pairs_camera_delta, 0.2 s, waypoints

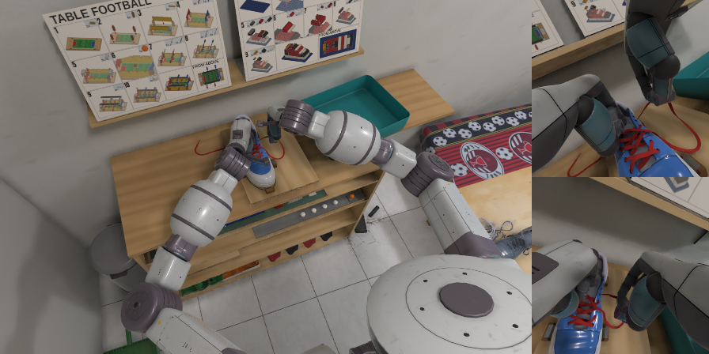R 18 -146 1185, -18 54 82, -7 -84 54, 0, tips 24 49 134, 28 64 136, 9 56 79. L -64 -143 1213, 11 5 99, 10 99 -6, 0, tips 30 -55 100, 26 -59 153, 9 -54 93. Base. Camera 1826, 0 -54 -84

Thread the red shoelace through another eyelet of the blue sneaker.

R: position x=-4 y=+2 z=+2 thumb thumb_x=+1 thumb_y=+11 thumb_z=-6 index index_x=+2 index_y=-10 index_z=-6 middle middle_x=+0 middle_y=-1 middle_z=+0 | L: position x=+0 y=+0 z=+1 rotation rx=+0.0 ry=+0.0 rz=+0.0 thumb thumb_x=+0 thumb_y=+0 thumb_z=+0 index index_x=+0 index_y=+1 index_z=+0 middle middle_x=+0 middle_y=+0 middle_z=+0 | base forward=+0 left=+0 turn_left=+0.0
